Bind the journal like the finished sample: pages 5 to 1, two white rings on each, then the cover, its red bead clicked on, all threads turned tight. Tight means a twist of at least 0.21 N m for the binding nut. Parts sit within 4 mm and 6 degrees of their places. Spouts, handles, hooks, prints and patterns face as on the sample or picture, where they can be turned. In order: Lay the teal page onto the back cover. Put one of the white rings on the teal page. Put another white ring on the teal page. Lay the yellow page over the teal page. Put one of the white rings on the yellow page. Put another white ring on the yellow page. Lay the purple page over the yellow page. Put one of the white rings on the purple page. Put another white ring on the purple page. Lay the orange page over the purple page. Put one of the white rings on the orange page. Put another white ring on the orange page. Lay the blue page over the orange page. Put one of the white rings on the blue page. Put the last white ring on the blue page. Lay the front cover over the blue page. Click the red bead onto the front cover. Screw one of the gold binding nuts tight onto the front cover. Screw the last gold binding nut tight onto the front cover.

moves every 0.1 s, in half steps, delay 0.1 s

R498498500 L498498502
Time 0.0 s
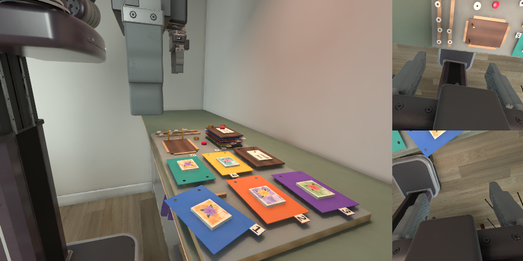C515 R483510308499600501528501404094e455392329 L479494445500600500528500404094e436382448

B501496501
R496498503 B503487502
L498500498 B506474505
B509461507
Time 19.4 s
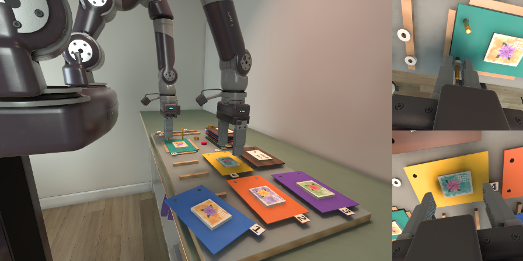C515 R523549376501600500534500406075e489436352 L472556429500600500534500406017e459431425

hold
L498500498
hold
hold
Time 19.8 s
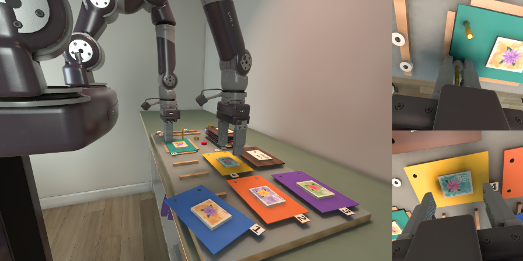C515 R523549376501600500534500406075e489436352 L472560429500600500534500406017e461434425

L500498498500500500512
hold
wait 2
L498496500
L498486500
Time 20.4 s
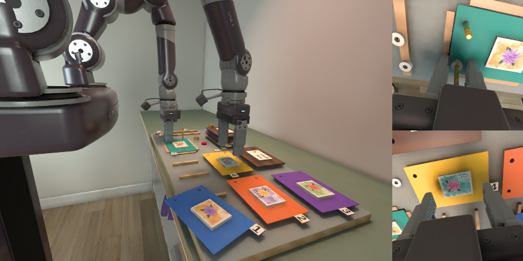C515 R523549376500600500534500406075e489436352 L472560429500600500534500406029e461434425

L498470500
L498442498
L498422502502500500503
L489428515
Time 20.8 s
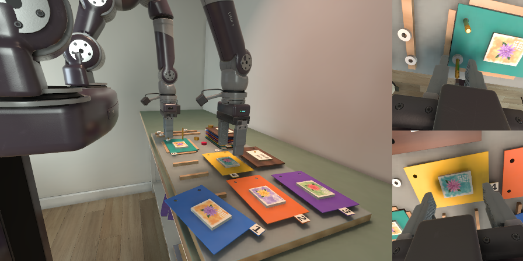C515 R523549376500600500534500406075e489436352 L472553429500600500534500406029e457428424

L479448532
L465478554
L457506569
L462530560
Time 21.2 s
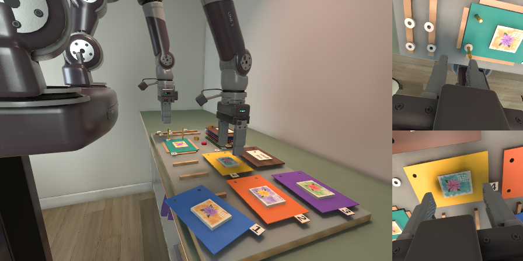C515 R523549376500600500534500406075e489436352 L468542436501600500534500406032e446420425

L472544541
L484544522
L493534507500502500500
L498518500
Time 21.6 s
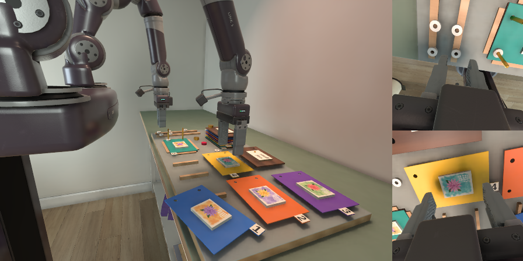C515 R523549376500600500534500406075e489436352 L462550445500600500534500406032e448426435

hold
hold
hold
L498508498
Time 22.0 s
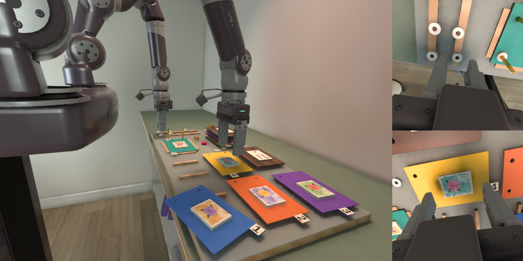C515 R523549376500600500534500406075e489436352 L462553446500600500534500406032e449428436

L498518498
L498524498
L500524500
Re500498500 L500520500e506520503
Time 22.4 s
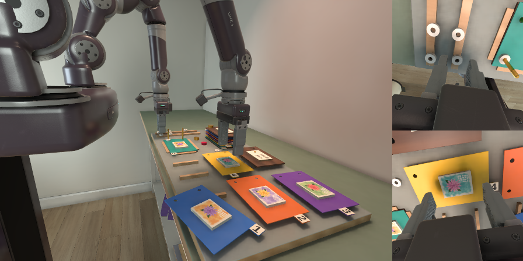C515 R523549376500600500534500406075e489436352 L462556446500600500534500406032e451431438

L498514498e504516502
Le502508500
L498500498
hold
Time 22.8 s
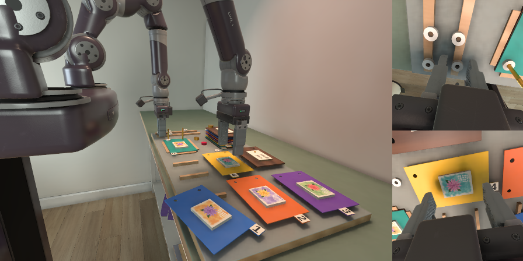C515 R523549376500600500534500406075e489436352 L462560446500600500534500406032e452434439

hold
L500498498500498500483
hold
hold
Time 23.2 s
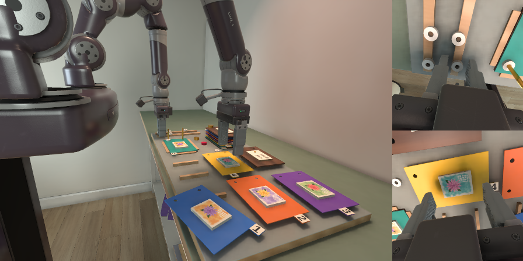C515 R523549376500600500534500406075e489436352 L462560446500600500534500406017e452434439

hold
L498496498
L498484498
L498468500
L500444498
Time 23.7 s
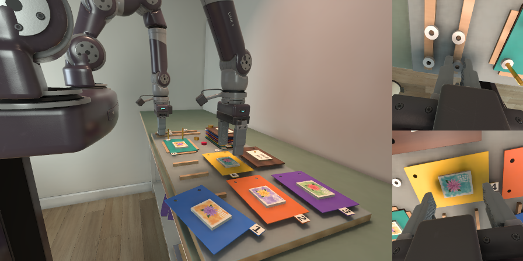C515 R523549376500600500534500406075e489436352 L462558446500600500534500406016e452433438

L502424496
L515424490
L532438483
L557462472
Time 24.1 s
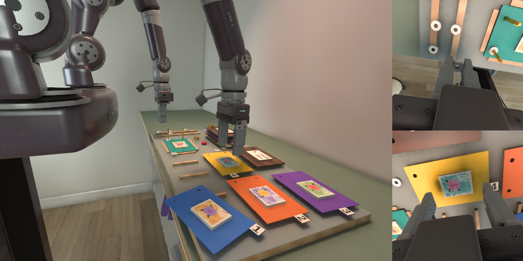C515 R523549376500600500534500406075e489436352 L464543444500600500534500406016e444422431

L577482464
L582494459500500500500
L577498462
L555502470
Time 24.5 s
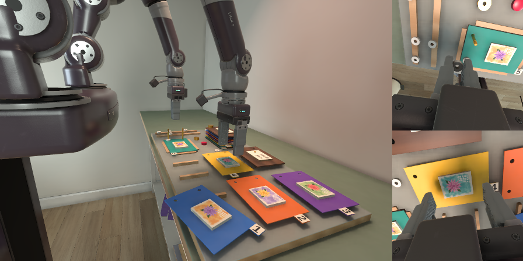C515 R523549376500600500534500406075e489436352 L480540437499600500534501406016e448421425

L532504481
L515504490
hold
hold
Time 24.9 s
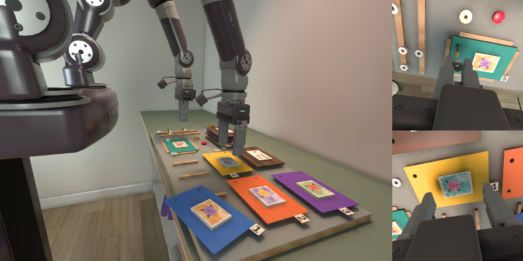C515 R523549376501600500534500406075e489436352 L486540434500600500534500406016e453423422

hold
R498512500 L498510500
R498528500 L498524500
R498540500 L498528500
R496542500 L498526498
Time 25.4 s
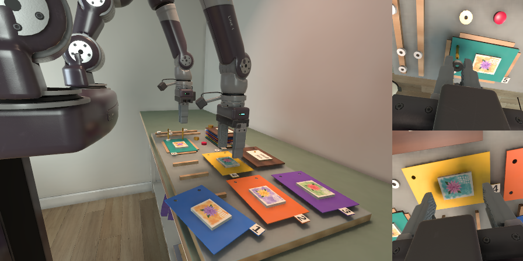C515 R523552376500600500534500406075e490438353 L486543434500600500534500406016e455425423

R496532500 L498520498
R496520498 L498516498
R498508498 L498524498
R498502500500500500480 L498534498
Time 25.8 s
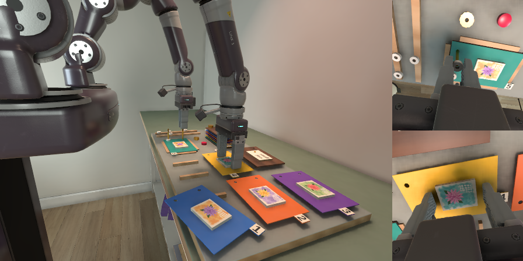C515 R523559376500600500534500406075e492443354 L486548434500600500534500406016e458428424

L498542500
L500542500
L498534498
R500498498 L498520498
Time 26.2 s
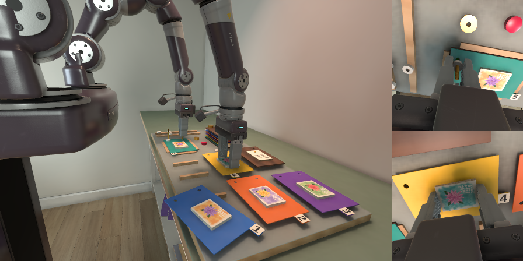C515 R523560376500600500534499406058e492443355 L486557434500600500534500406016e463435426

L498508498
L498502498
hold
hold
L500498500500500500513
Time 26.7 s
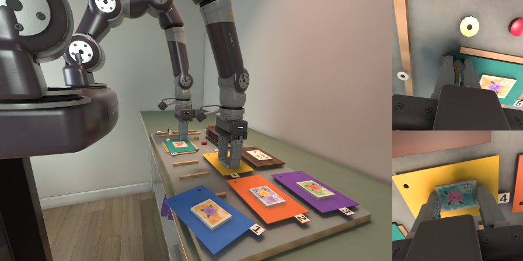C515 R523560376500600500534500406058e492443355 L486560434500600500534500406016e465437426

hold
hold
L498498498
R498490500 L498488498
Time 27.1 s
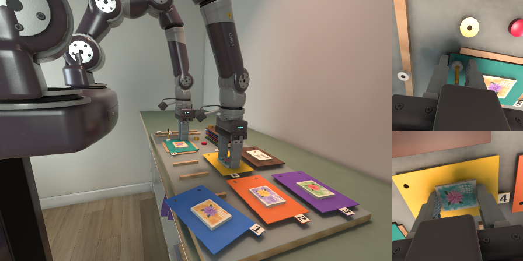C515 R523560376500600500534500406058e492443355 L486560434500600500534500406029e465437426

R498474498 L498472498
R494452501 L498448500
R488432505 L500420502
R476430517 L498418518500500500503
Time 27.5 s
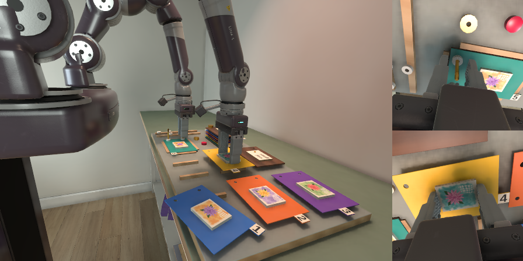C515 R523555376500600500534500406058e490439353 L486554434500600500534500406029e461432425

R457448533 L499442548
R441472550 L502474578
R428492564 L504496600
R418504567 L503510608
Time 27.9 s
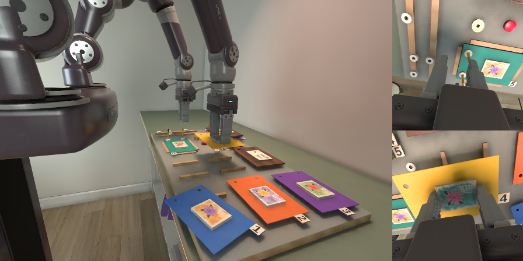C515 R515543383501600500534499406058e482431354 L486542443500600500534500406032e454425428

R417506569502500502500 L500516602
R416506567 L500522580
R416506565 L499530550
R429504555 L498536524
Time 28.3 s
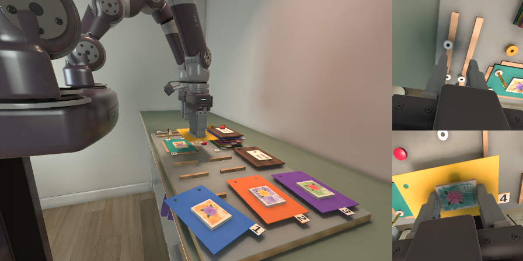C515 R498545398501600500534499406058e473432363 L487545465500600499534499406032e455431441

R450504539 L499536510
R472502523 L500528502
R487500507
hold
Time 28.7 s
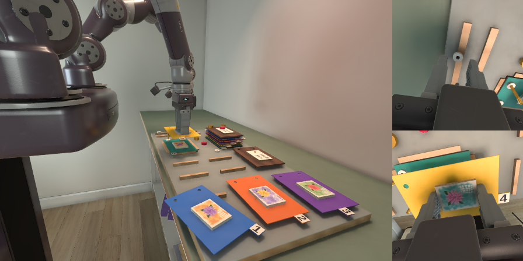C515 R486546407501600500534499406058e467433368 L487552468500600500534500406032e457437445

hold
hold
R497500510 L498508498
R494500523 L498516496
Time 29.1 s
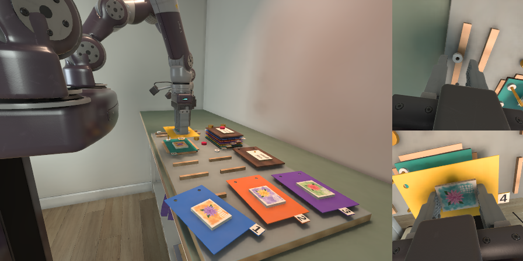C515 R486546407500600500534500406058e466433368 L487553468500600500534500406032e457437445

R491502529 L498522496
R491504527 L498524496
R494508517 L498520496
R498510504 L500512498
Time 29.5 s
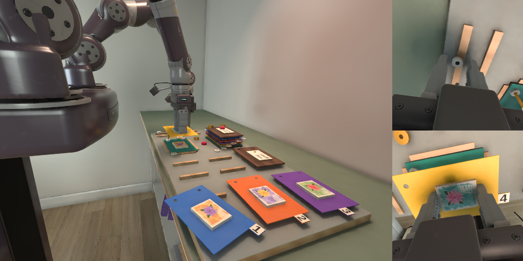C515 R485546413500600500534500406058e466436372 L487558468500600500534500406032e459441446

R500514498
R498518498 L498500498500502500482
R498520498
R498516498
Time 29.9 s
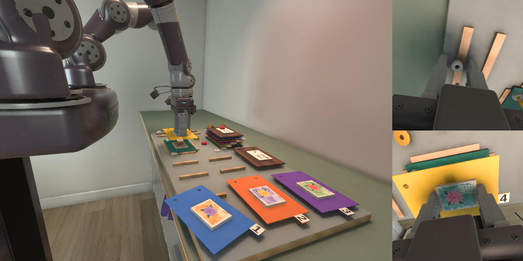C515 R484550414500600500534500406058e466438373 L487560468500600500534500406024e460442446

R500508498
hold
L500498498
R500504496
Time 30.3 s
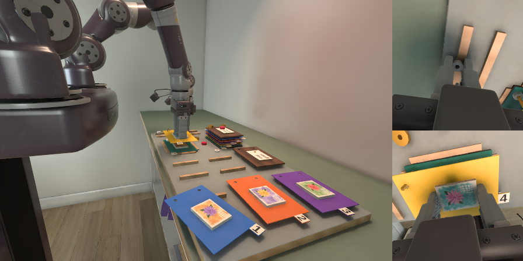C515 R484552414500600501534501406058e467439374 L487560468500600500534500406017e460442447

hold
L500498498
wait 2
R500498496
R500494498
R500494498
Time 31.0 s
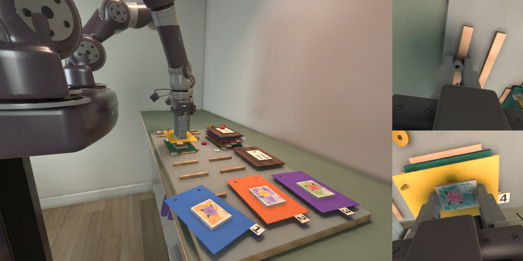C515 R484551414500600501534500406058e467439374 L487560468500600500534500406017e460442447

hold
R498502496
R498508498
hold
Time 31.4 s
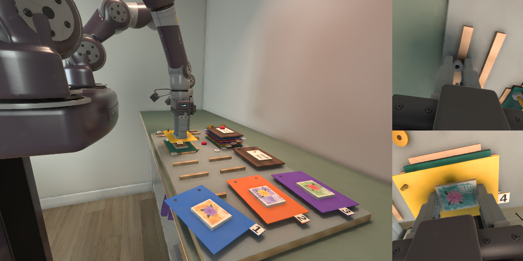C515 R484552414500600500534500406058e466439374 L487560468500600500534500406017e460442446

hold
hold
R500512496
R500526498 L500496498
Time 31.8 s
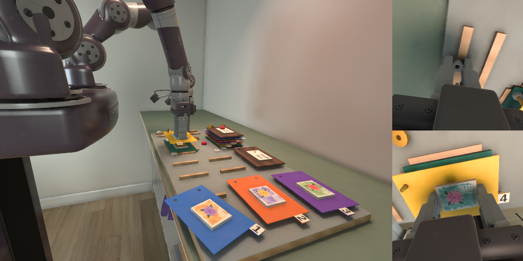C515 R484553414500600500534500406058e467440374 L487560468500600500534500406017e460442446

R500530498 L500484498
R498526498500500500513 L500464498
R498514496 L498438496
R498500498 L495418492
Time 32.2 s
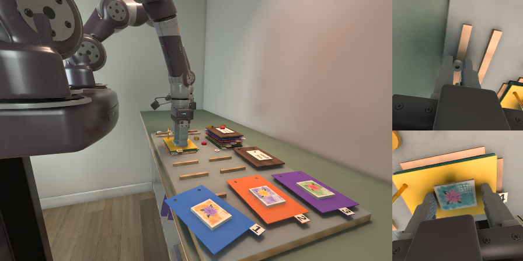C515 R484559414500600499534500406071e468444377 L487555468500600500534500406017e459439445

R498482498 L489422475
R500464496502500500504 L483442453
R509444489 L473466430
R520436480 L467484411
